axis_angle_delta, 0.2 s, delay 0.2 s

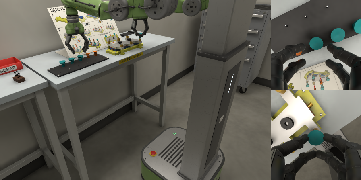R 426 -65 953, 0 0 -100, -60 -80 0, 23, tips 18 -19 146, 18 20 146, -18 6 142, -18 -6 142. L 544 309 924, 0 0 -100, 40 92 0, 42, tips 18 29 147, 18 -29 146, -18 -29 147, -18 29 147. Base. Camera -385 821 1258, 60 -62 -51, -72 -69 -2

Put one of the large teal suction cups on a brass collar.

right position: -0.1 0.0 -0.4; rotation: 0.17 0.72 0.67 0.4; gripper: 0.8; thumb: 0.1 1.9 -0.8; index: -0.2 -2.7 -1.1; middle: 0.0 -1.2 -0.6; ring: 0.0 1.1 -0.6
left position: 0.0 0.0 0.0; gripper: 4.2; thumb: 0.0 0.0 0.0; index: 0.0 0.0 0.0; middle: 0.0 0.0 0.0; ring: 0.0 0.0 0.0
base: 0.0 0.0 0.0
